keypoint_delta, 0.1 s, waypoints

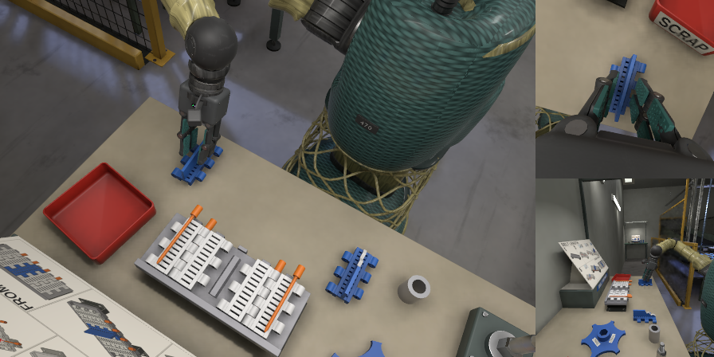R -87 704 460, -14 95 -29, -89 0 45, 30. Camera 762, 7 87 49, 100 -8 0

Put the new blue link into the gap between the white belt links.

R501509500500501500500501500
